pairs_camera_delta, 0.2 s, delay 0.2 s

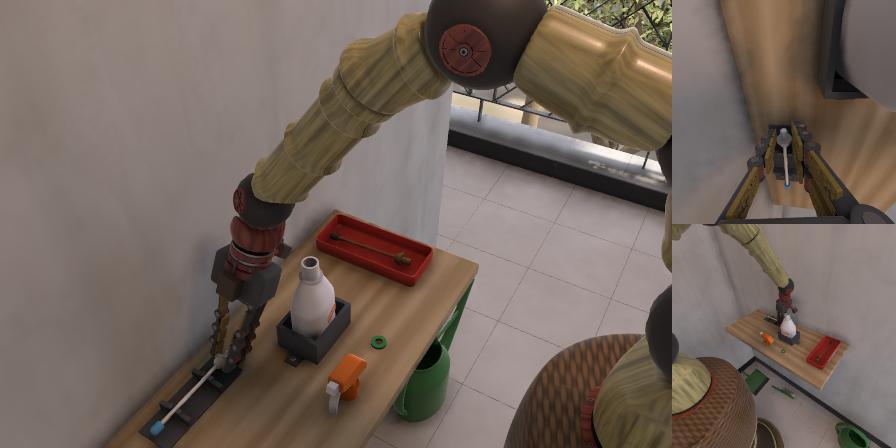R -173 200 1030, -27 84 47, 83 45 -34, 24. Base. Camera 1715, -2 -76 -65

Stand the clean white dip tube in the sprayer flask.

position x=+4 y=-25 z=-16 rotation rx=+0.4 ry=+0.2 rz=-0.2 grip=-3 | base forward=+0 left=+0 turn_left=+0.0
